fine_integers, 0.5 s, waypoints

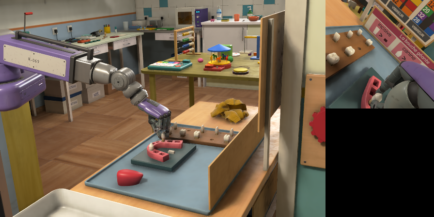R 666 -141 71, 5 0 -100, 97 -23 5, 0, tips 15 39 122, 15 64 122, 7 32 71, -8 29 64, -17 31 56. Base. Camera 786 -1348 539, -9 95 -30, 100 8 -5
66566,-14105,7054,24381,19260,613,0,1531,3902,12154,1546,6424,12248,694,3211,7064,-788,2856,6437,-1690,3093,5637,0,0,0

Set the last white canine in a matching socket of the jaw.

66562,-14084,6091,24388,19259,617,39,1727,5295,11601,1728,5177,11963,683,3180,7099,-810,2869,6323,-1641,3093,5706,12,-9,0
